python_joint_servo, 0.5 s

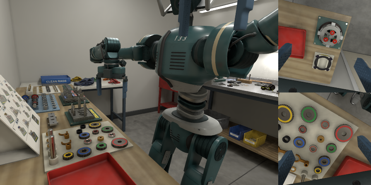R joints 82 48 -78 136 92 -99 45, 302 -150 204, -1 -1 -100, -68 73 0, 110. L joints 5 126 29 117 -43 98 -141, 289 300 433, 0 0 -100, 0 100 0, 110. Torso joints 476. Base. Camera 564 515 379, -50 -83 -23, -86 51 3
right.servo_j([1.439, 0.829, -1.354, 2.371, 1.599, -1.726, 0.789])
right.gripper.move(0.110)
left.servo_j([0.084, 2.192, 0.505, 2.049, -0.742, 1.718, -2.459])
left.gripper.move(0.110)
torso.move(0.476)
base.move(0.000, 0.000, 0.000)

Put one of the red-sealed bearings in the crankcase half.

right.servo_j([1.293, 0.834, -1.470, 2.352, 1.367, -1.632, 0.733])
right.gripper.move(0.057)
